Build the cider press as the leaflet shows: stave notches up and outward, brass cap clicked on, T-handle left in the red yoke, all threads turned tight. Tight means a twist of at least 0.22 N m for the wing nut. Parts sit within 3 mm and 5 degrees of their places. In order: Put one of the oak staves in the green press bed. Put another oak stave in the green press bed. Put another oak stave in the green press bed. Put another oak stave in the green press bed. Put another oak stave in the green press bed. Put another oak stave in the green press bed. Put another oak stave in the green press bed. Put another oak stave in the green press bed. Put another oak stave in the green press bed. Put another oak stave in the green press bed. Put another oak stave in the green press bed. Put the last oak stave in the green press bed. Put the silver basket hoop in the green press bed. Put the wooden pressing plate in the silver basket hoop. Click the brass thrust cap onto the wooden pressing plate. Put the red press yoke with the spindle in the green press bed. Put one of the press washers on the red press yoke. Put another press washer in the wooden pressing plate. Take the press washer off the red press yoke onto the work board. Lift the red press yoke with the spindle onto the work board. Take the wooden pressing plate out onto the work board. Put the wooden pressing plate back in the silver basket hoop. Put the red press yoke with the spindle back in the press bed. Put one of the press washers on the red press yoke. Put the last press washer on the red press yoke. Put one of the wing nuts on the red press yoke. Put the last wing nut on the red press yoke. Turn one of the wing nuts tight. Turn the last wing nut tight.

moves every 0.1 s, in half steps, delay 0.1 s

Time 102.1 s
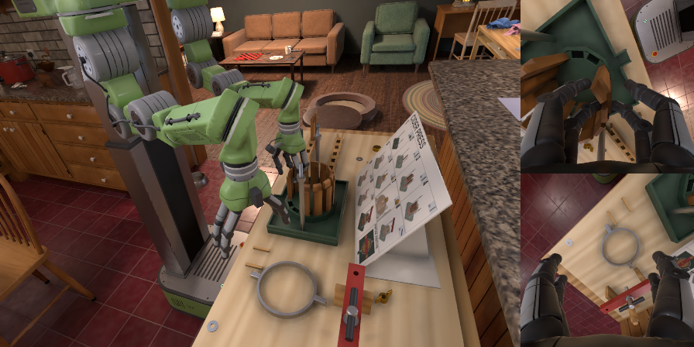C536 R482610354500600500584500554126t518426647i518574647m482574647r482426647e429563407 L509633434500600500437500577046t518531647i518469647m482488647r482513647e461579495

L498496504t500501500i500499500m500499500r500501500
L499492502t500502500i500498500m500498500r500501500
L499474502t500503500i500497500m500498500r500502500
L501454503t500504500i500496500m500498500r500503500
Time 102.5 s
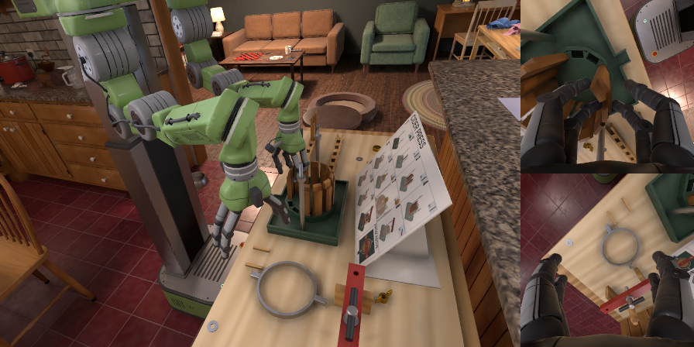C536 R482610354500600500584500554126t518426647i518574647m482574647r482426647e429563407 L509632434500600500437500577047t518532647i518468647m482486647r482515647e461578495

L506430507500498500500i500496500m500492500r500508500
L516414514500496500500t500501500i500499500m500487499r500513499
L541410527500492500500t500498500i500502500m500486500r500513500
L567418542502486501500t500497500i500504500r500509500
